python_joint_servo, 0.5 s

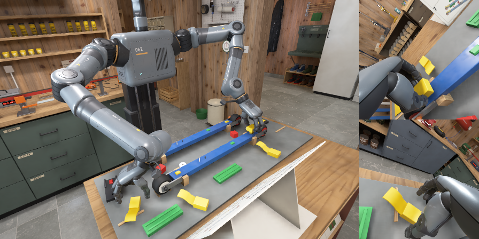R joints 61 56 -81 70 -110 97 -28, 515 -344 61, 0 0 -100, -54 -84 0, 76, tips 17 1 124, 28 93 125, 6 93 125, -13 40 67. L joints 78 78 -122 119 14 -49 97, 526 290 96, 1 24 -97, -100 2 0, 27, tips 16 -25 123, 25 -69 125, 6 -69 124, -13 -42 56. Torso joints 790. Base. Camera 1001 -462 576, -74 50 -45, 59 81 -6
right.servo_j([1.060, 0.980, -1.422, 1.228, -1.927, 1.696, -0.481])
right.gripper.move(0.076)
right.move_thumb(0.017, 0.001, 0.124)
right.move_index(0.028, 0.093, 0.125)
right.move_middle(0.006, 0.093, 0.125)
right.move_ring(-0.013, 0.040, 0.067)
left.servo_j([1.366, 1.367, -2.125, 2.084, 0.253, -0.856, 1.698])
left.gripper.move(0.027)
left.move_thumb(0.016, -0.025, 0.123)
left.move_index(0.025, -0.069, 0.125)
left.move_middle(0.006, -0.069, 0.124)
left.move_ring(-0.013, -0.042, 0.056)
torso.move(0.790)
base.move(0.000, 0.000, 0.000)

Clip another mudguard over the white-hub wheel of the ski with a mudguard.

right.servo_j([1.029, 0.939, -1.434, 1.179, -1.947, 1.649, -0.474])
right.gripper.move(0.049)
right.move_thumb(0.017, 0.015, 0.124)
right.move_index(0.027, 0.079, 0.125)
right.move_middle(0.006, 0.078, 0.125)
left.servo_j([1.333, 1.350, -2.121, 2.057, 0.220, -0.843, 1.717])
left.gripper.move(0.013)
left.move_thumb(0.021, -0.062, 0.108)
left.move_index(0.024, -0.049, 0.119)
left.move_middle(0.006, -0.050, 0.117)
